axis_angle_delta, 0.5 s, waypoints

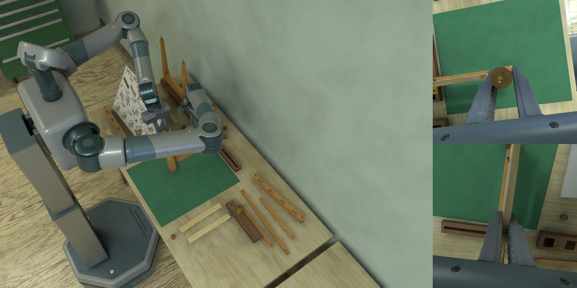R 595 -83 1019, -2 0 -100, 0 100 0, 9. L 430 -78 1055, 4 -33 -94, -100 1 -5, 24. Base. Camera 5 -1095 2448, 35 49 -80, 83 -56 2

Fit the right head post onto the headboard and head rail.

right position: 0.0 0.0 0.0; gripper: 0.0
left position: 1.3 0.1 0.2; rotation: -0.60 -0.27 0.75 0.1; gripper: 0.0
base: 0.0 0.0 0.0
